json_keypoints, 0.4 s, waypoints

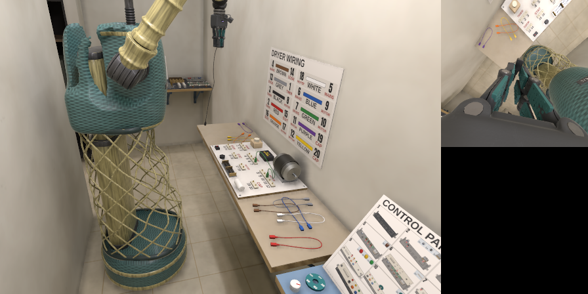R 466 217 1414, 0 0 -100, -77 -64 0, 11. Base. Camera 442 -1426 1589, 3 89 -45, 100 -2 3
{"arm": {"points": [465.5, 217.3, 1534.4, 477.6, 226.8, 1414.4, 453.5, 206.7, 1414.5]}, "base": [0.0, 0.0, 0.000]}

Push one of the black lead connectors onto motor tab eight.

{"arm": {"points": [463.5, 217.1, 1534.3, 474.9, 226.1, 1414.3, 451.9, 206.9, 1414.4]}}
